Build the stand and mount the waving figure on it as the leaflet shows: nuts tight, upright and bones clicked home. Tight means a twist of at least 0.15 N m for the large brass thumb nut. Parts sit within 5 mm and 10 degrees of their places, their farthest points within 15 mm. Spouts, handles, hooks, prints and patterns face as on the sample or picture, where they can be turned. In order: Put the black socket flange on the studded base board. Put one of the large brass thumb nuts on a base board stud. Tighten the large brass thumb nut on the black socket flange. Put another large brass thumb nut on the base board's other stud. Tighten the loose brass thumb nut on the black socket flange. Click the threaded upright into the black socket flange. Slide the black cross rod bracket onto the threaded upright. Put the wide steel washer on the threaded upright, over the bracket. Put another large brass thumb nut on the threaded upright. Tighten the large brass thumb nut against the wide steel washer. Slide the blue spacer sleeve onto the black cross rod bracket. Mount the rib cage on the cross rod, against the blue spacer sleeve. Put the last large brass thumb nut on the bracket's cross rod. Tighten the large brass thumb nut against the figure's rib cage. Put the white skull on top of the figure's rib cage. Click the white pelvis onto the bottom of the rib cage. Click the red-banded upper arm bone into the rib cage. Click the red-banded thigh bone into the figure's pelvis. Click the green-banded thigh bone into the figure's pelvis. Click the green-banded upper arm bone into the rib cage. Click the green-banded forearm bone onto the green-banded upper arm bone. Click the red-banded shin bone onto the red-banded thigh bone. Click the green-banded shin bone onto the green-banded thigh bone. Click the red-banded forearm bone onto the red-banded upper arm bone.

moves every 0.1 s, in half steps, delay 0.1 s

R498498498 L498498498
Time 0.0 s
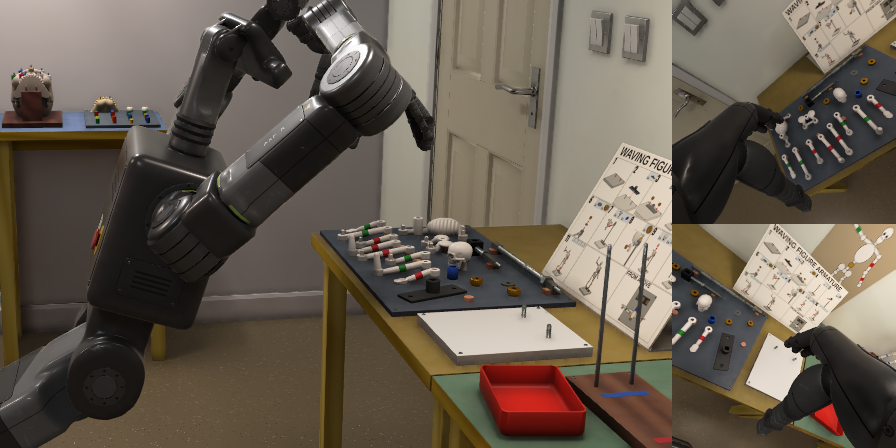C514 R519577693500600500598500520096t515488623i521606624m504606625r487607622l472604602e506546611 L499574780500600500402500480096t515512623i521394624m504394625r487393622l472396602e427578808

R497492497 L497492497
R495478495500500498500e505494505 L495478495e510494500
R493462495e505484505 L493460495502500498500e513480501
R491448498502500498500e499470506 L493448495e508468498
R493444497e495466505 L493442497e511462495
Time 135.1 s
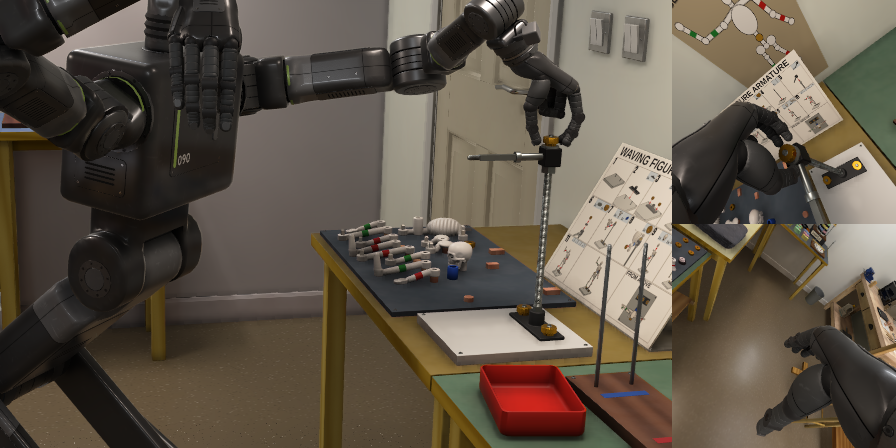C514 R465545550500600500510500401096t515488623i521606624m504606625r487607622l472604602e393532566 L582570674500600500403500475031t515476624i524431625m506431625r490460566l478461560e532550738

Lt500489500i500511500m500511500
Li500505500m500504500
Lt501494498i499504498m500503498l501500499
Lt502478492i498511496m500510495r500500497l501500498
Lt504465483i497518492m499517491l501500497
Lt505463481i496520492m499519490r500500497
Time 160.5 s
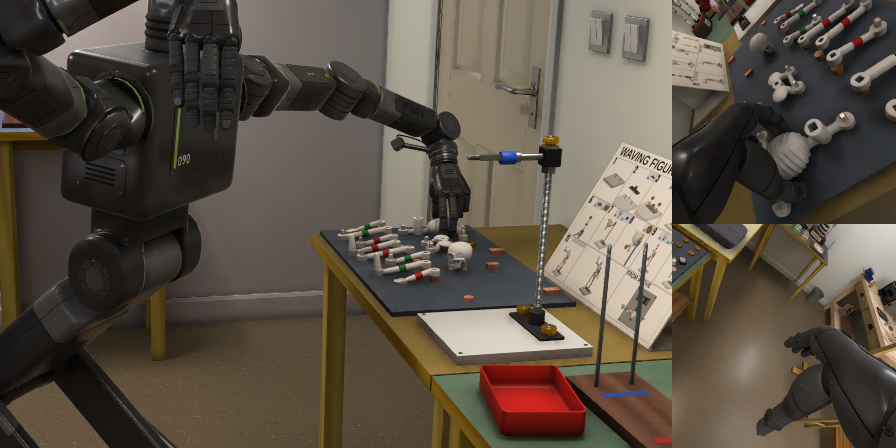C514 R465544550500600500510500401096t515488623i521606624m504606625r487607622l472604602e393533566 L556648826500600500482500598076t515499624i524407625m506407625r490460567l479461560e497573811

Lt500490500i500508500m500509500
Lt500488500i500512500m500512500
Lt500488500i500512500m500512500
Lt500499500i500501500m500501500
Lt501488499i499503500m500505499r500500499l500500499
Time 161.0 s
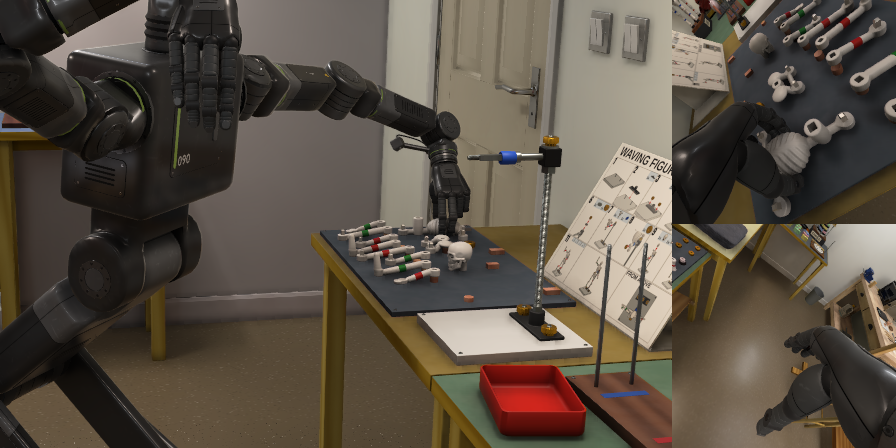C514 R465544550500600500510500401096t515488623i521606624m504606625r487607622l472604602e393533566 L556648826500600500482500598056t515489624i524420625m506418626r490460566l479461560e497573811

Lt502473496i499509499m500511498r500500497l500500497
Lt502465492i499516498m500517496
Lm500518495r500500497l501500497
Lt502465490i498519496m500522494r500500497
Lr500500497l501499498
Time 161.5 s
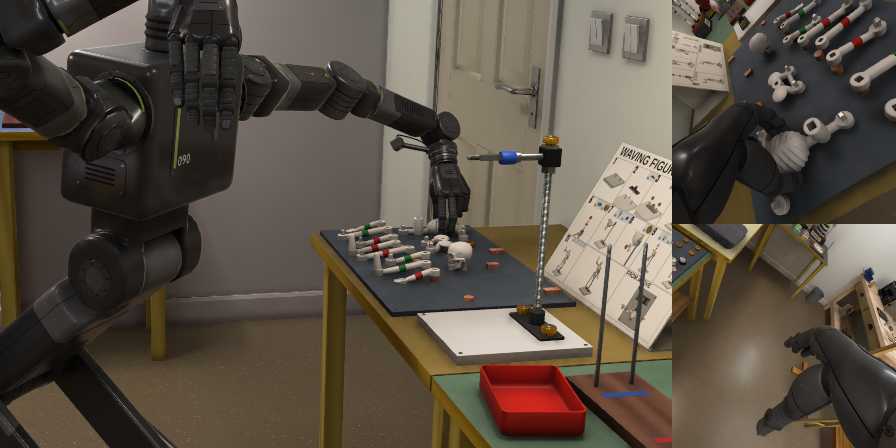C514 R465544550500600500510500401096t515488623i521606624m504606625r487607622l472604602e393533566 L556648826500600500482500598051t515485624i524420625m506417625r490460562l479461556e497573811

Lr500500497l500500498
Lt502464490i498517497r500500497l500500498
L500494498
L500478498r500499498l500499498
L500460492
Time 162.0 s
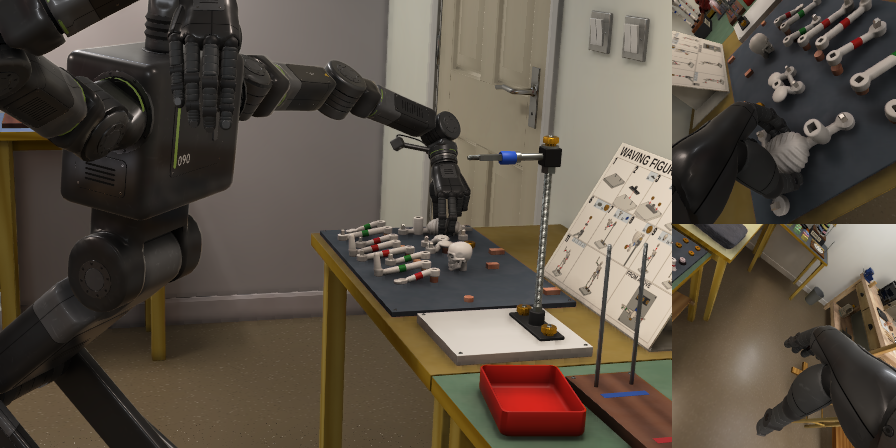C514 R465544551500600500510500401096t515488623i521606624m504606625r487607622l472604602e393533566 L556646826500600500482500598051t515486624i524421625m506418625r490460558l479460553e496572812

L505450468506502499500
L508448441511504495500m499520495r499499499l500499499
L509448412515506493500
L509450394517506492500
L508452377516504490500t503465490r500498499
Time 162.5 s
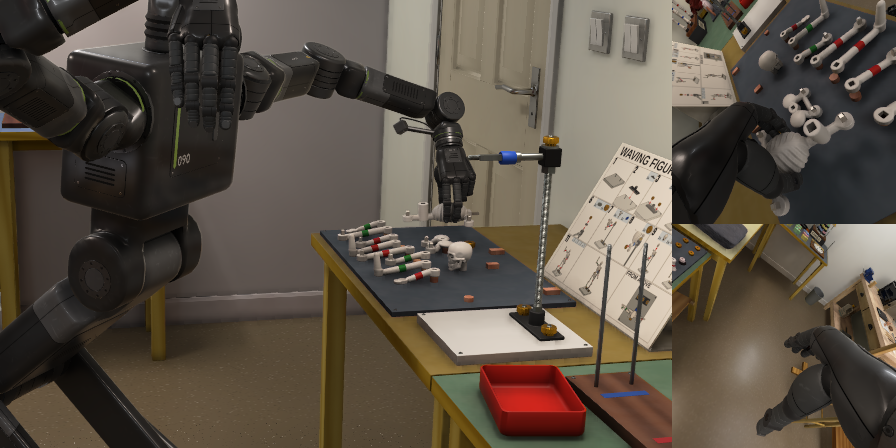C514 R465544550500600500510500401096t515488623i521606624m504606625r487607622l472604602e393533566 L558634810505599510485491598051t515486624i524421625m505418625r490459557l478459551e484562818

L505456372516504488500
L502460369516504488500e485500507
L499464367515504486500e500506500
L498466367515502486500
L492470369515502486500
